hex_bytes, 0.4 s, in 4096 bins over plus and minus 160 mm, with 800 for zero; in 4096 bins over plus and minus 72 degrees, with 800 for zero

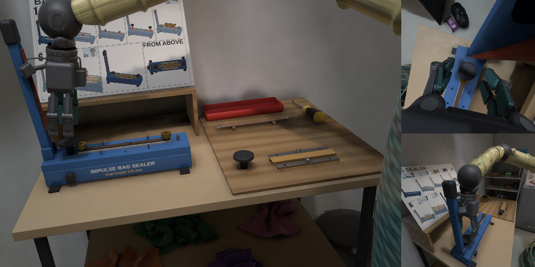R -335 296 796, -18 98 -2, -17 -1 99, 66. Base. Camera 435, -3 40 92, 100 7 0

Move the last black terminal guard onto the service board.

7C080D9987FD80180F69F800800800
